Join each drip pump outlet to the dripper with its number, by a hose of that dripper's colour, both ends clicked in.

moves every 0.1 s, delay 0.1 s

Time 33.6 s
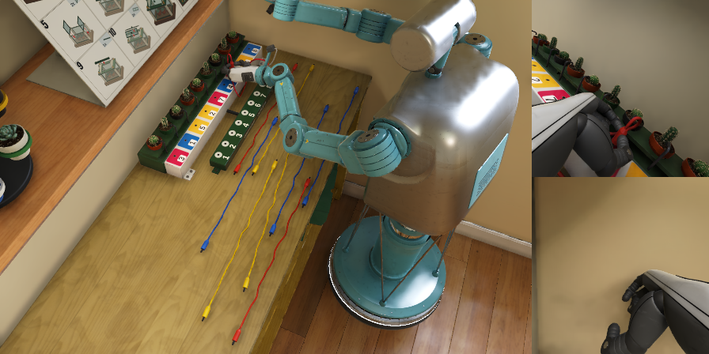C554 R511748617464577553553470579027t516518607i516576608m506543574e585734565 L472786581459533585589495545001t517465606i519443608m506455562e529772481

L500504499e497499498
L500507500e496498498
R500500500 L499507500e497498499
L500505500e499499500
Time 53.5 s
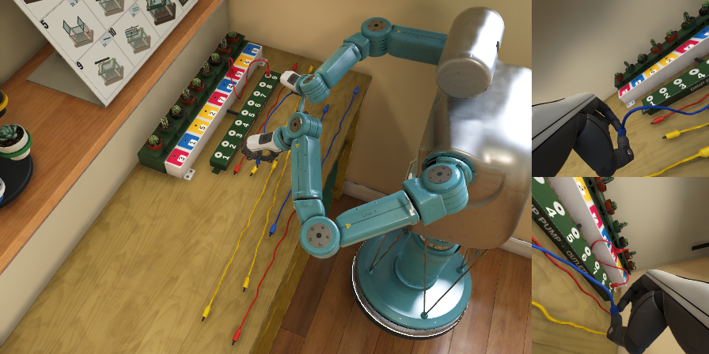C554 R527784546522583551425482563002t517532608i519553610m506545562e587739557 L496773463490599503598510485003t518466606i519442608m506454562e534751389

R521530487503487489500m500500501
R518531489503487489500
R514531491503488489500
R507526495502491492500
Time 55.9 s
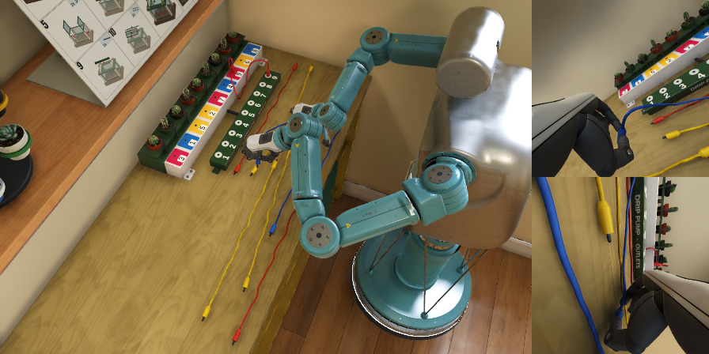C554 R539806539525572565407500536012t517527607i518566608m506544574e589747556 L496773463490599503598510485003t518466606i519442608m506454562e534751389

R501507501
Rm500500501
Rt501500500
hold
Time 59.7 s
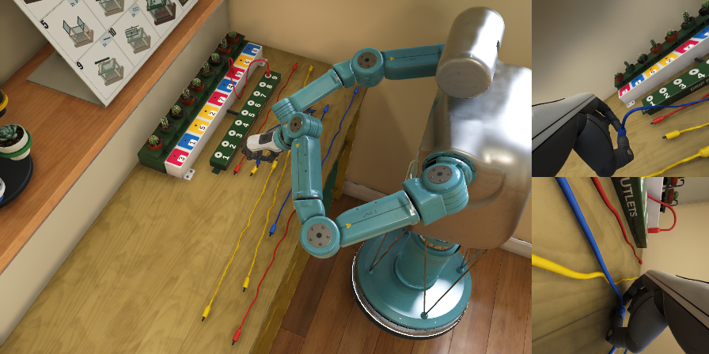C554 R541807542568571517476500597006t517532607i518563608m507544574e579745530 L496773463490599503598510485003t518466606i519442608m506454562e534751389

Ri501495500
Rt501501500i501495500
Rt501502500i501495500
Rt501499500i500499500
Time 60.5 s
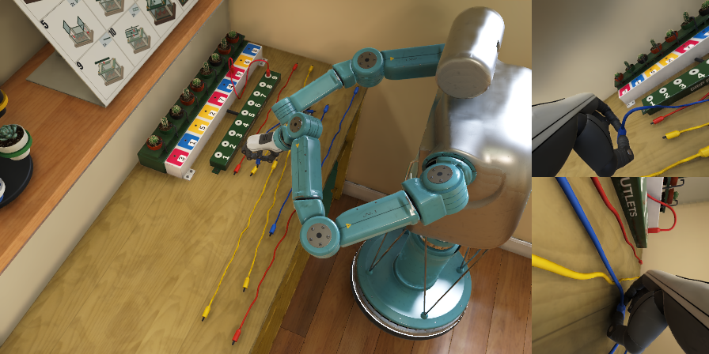C554 R541807542568571517476500597002t518535605i518559607m507544572e579745530 L496773463490599503598510485003t518466606i519442608m506454562e534751389

Rt502518490i504481488m500500497
Ri504482489m500500497
Rt502516492m500500497
hold
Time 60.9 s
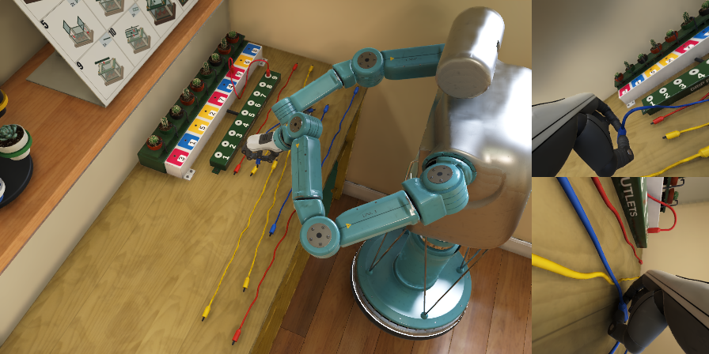C554 R541807542568571517476500597000t518537604i519558607m507544569e579745530 L496773463490599503598510485003t518466606i519442608m506454562e534751389

Rm500500497
hold
R500499499m500500497
R500494499
R500485500t502514493i504483490m500501498e498486508
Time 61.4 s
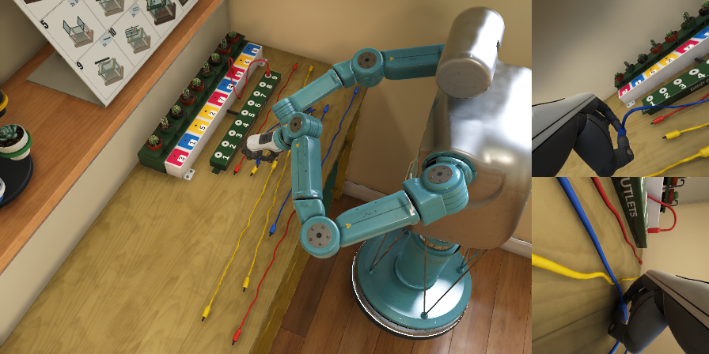C554 R541807542568571517476500597000t518537604i518558607m507544565e579745530 L496773463490599503598510485003t518466606i519442608m506454562e534751389

R500476501t501510495i503487492m500501498e497476509
R500469501t500506498i502490495m500501498e497468508
R500463500t500505498i502491495e498463506
R501462500e499464504
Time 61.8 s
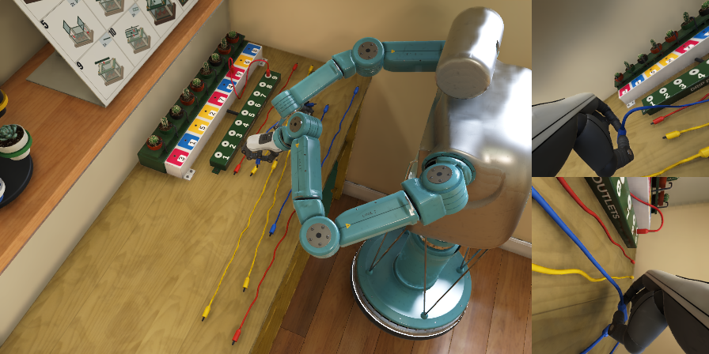C554 R541798542568571518475500597000t518536605i518558608m507545563e578736533 L496773464490599503598510485003t518466606i519442608m506454562e533751389

R500464500t501507497e501468502
R500474500e501478500
R500489500e500490499
R500498500
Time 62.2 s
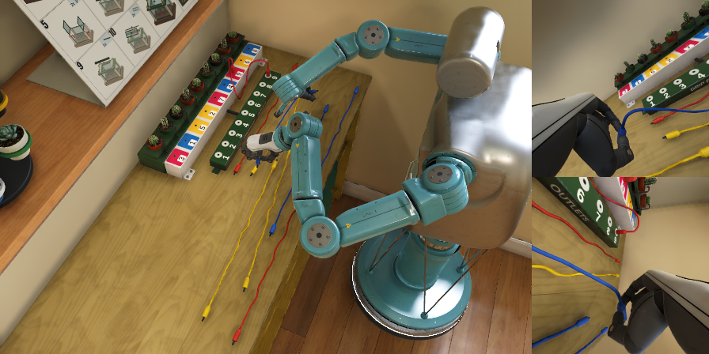C554 R541783542568571518475500597001t517535605i519557608m507545562e578723535 L496773463490599503598510485003t518466606i519442608m506454562e534751389

hold
hold
hold
hold
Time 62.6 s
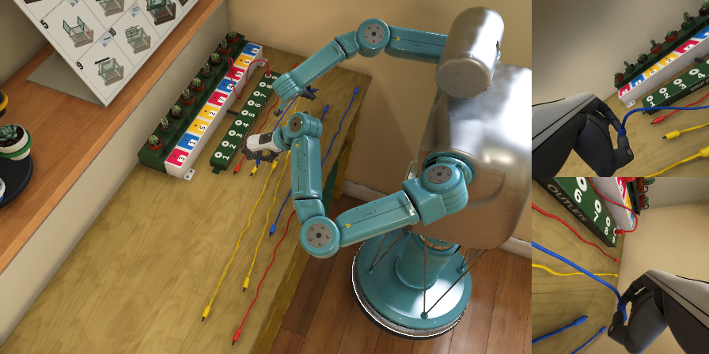C554 R541783542569571517475500597001t517535605i519557608m507545562e578722535 L496773463490599503598510485003t518466606i519442608m506454562e534751389

hold
hold
B505498500
B517493499
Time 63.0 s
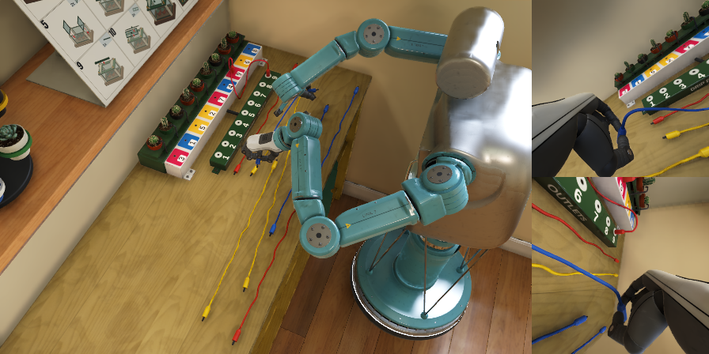C554 R541783542569571517475500597001t517535605i519557608m507545562e578722534 L496773463490599503598510485003t518466606i519442608m506454562e534751389

B531486498
L497502502500500500500 B541481498
B544479499
B540482499
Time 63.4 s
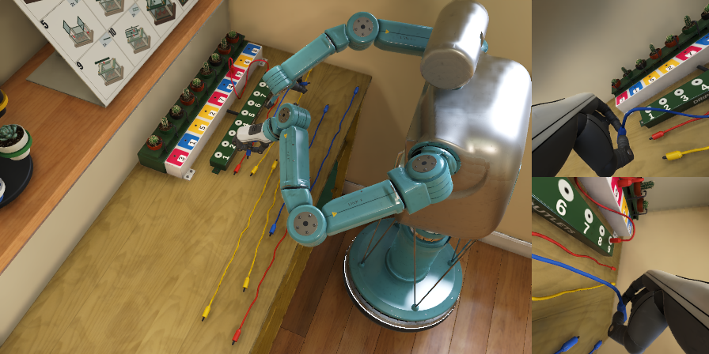C554 R533783552569571517476500597001t517535605i519557608m507545562e569722545 L487773474490599503598511485003t518466606i519442608m506454562e524751399

L501499500t501492497i502510493 B529487499
B514493499
hold
hold
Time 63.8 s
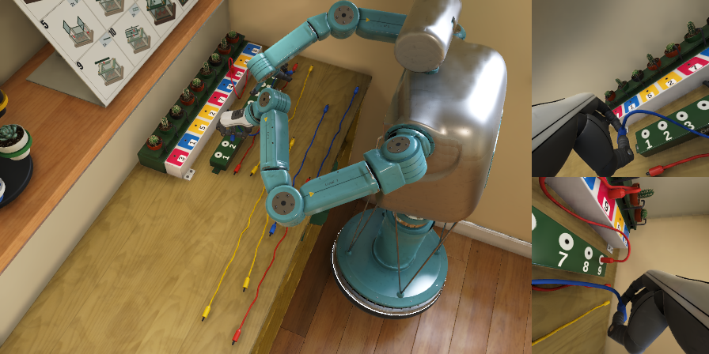C554 R523783564569571517476500597001t517535605i519557608m507545562e560722556 L477773486490599503598510485003t518466607i519442608m506454562e514751411

hold
hold
hold
hold
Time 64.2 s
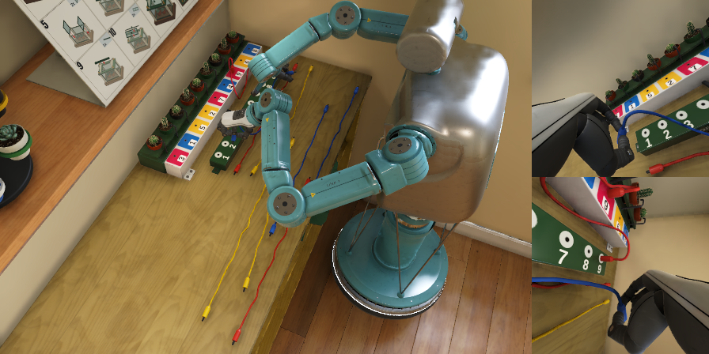C554 R524783563569571517476500597001t517535605i519557608m507545562e560722556 L478773485490599503598511485003t518466607i519443608m506454562e515751411

hold
R496488513501503506500 L502503517505499500500
R492475527502505512500 L505506535510498499500
R491468534502506516500 L508507547512497499500
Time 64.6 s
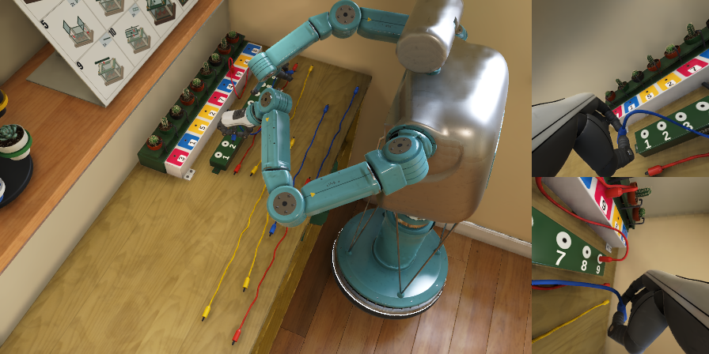C554 R523781565567573516478498597001t517535605i519557608m507545562e561720557 L478773488490599506598511485003t518466607i519443608m506454562e515752412

R491467535502507517500 L508508550513496499500t500491496i502511493
R490465536503507517500 L508508551514496499500t501488495i503512492e502513534
R489465536503507517500 L508508551514497499500t501486493i503514490e504512533
R489466536503507517500 L509508552515497499500t501484492i503516489e507512533
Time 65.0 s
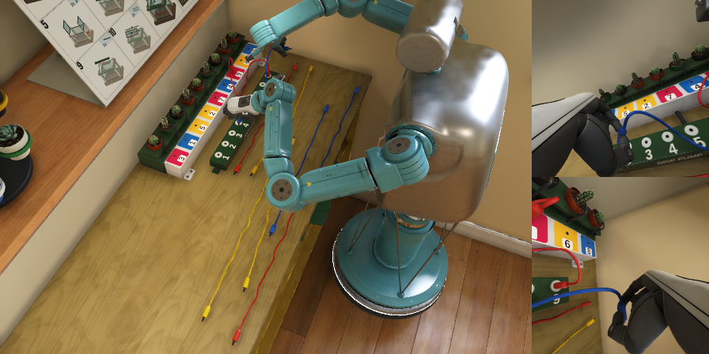C554 R518767580548586514489490599001t517535605i519557608m507545562e566710568 L481776510491597524599511493003t518467607i518443608m506454562e515758427

R490467535503507516500 L509509552515497499500t501482490i504517488
R491470532503506515500 L508508551514497499500t502481489i504519486
R492475527502505513500t501506498i501491494 L508509551514496499500
R496486516502503508500 L508509551515496499500
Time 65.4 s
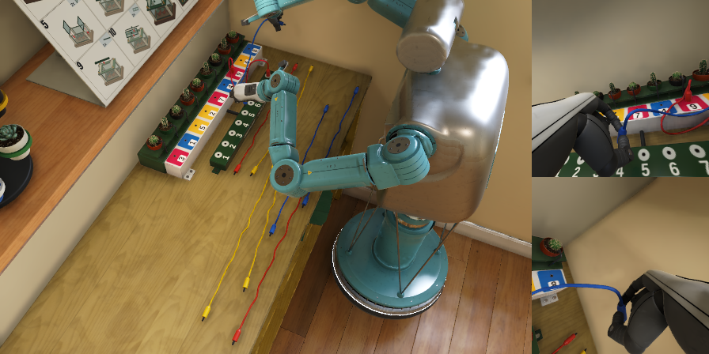C554 R513753595528595514502485599001t517535605i519557608m507545562e572703574 L486780533492590544600509499003t518466607i519443608m506454562e519763442

R499495505 L508508551515497499500e515507533
L507508550514497499500e515504533
L507508548514497499500e516501533
L507507541512497499500e512495527
